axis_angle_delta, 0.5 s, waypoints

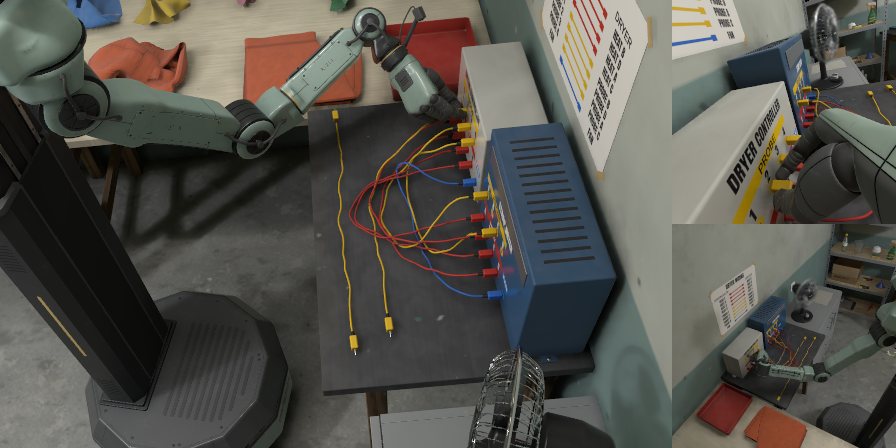R 711 367 121, 75 13 -65, 16 -99 -1, 2, tips 13 41 148, 21 70 150, 9 54 75, -13 52 67. Base. Camera 714 -761 1222, -16 58 -80, 98 17 -7

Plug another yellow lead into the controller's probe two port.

position: -1.3 -0.5 0.7; rotation: -0.50 0.65 0.58 0.9; gripper: 0.7; thumb: 0.0 -0.3 0.0; index: -0.1 0.5 0.0; middle: 0.0 -0.1 0.0; ring: 0.0 0.0 0.0
base: 0.0 0.0 0.0
